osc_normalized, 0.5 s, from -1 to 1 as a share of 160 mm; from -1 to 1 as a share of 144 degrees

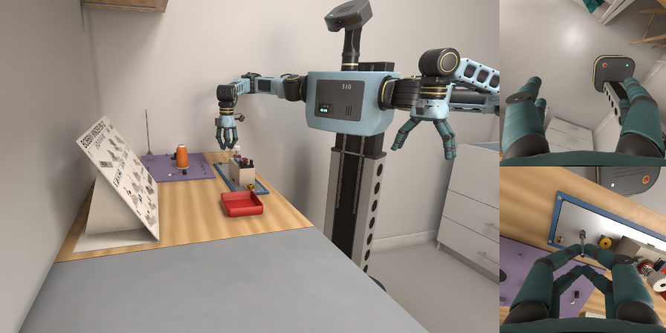R 338 -378 107, 0 0 -100, 12 99 0, 0, tips 18 -8 131, 19 8 131, -19 5 130, -19 -6 130. L 285 359 220, 0 0 -100, 0 -100 0, 112, tips 19 66 131, 19 -66 131, -19 -66 131, -19 66 131. Base. Camera 1187 594 406, -68 -67 -29, -70 71 2

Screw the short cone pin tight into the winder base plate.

[-0.011, -0.025, 0.000, 0.000, 0.000, -0.094, 1.00, 0.000, 0.000, 0.000, 0.000, 0.000, 0.000, 0.000, 0.000, 0.000, 0.000, 0.000, 0.000, 0.000, 0.000, 0.000, 0.000, 0.000, 0.000, -1.00, 0.000, 0.000, 0.000, 0.000, 0.000, 0.000, 0.000, 0.000, 0.000, 0.000, 0.000, 0.000, 0.000, 0.000, 0.000]
